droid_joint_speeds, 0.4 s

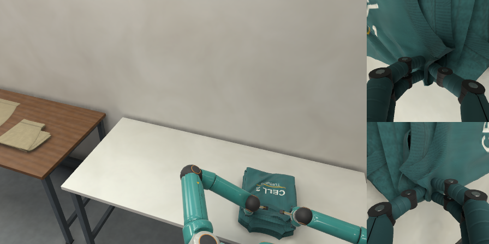R joints 69 50 -70 115 39 -80 82, 509 -120 90, 57 1 -82, 82 1 57, 7, tips 0 -12 146, 12 12 147, -12 12 147. L joints 94 48 -98 115 -134 69 -77, 503 99 93, 57 1 -82, -82 -2 -57, 4, tips 0 10 146, 12 -12 147, -12 -12 147. Torso joints 483. Base. Camera -492 159 1319, 77 23 -60, 30 -95 2

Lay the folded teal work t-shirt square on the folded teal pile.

[-0.01, -0.01, 0.00, -0.01, -0.01, 0.01, 0.00, 1.00, 0.000, 0.015, 0.001, 0.000, -0.013, 0.001, 0.000, -0.016, -0.001, -0.01, -0.01, 0.00, -0.01, -0.01, 0.00, 0.01, 1.00, 0.000, -0.016, 0.001, 0.000, 0.016, 0.001, 0.000, 0.015, 0.001, 0.000, 0.000, 0.000, 0.000]
